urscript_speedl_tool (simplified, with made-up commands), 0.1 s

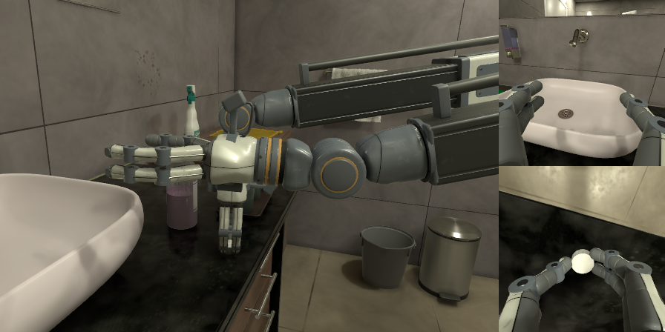R -27 335 645, -2 100 -1, 2 -1 -100, 24, tips 0 -21 145, 12 18 147, -12 20 147. L -134 110 449, -100 -4 7, 7 1 100, 104, tips 0 61 145, 12 -60 146, -12 -60 146. Camera 356, 1 27 96, 100 -3 0

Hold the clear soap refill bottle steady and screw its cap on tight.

right: speedl(in_tool([0.000, 0.000, 0.000, 0.00, 0.00, 0.00]), a=5)
right: rq_move(198)
right: set_thumb([0.000, -0.024, 0.002])
right: set_index([0.000, 0.012, 0.002])
right: set_middle([0.000, 0.013, 0.002])
left: speedl(in_tool([0.000, 0.000, 0.000, 0.00, 0.00, 0.00]), a=5)
left: rq_move(46)
left: set_thumb([0.000, 0.000, 0.000])
left: set_index([0.000, 0.000, 0.000])
left: set_middle([0.000, 0.000, 0.000])
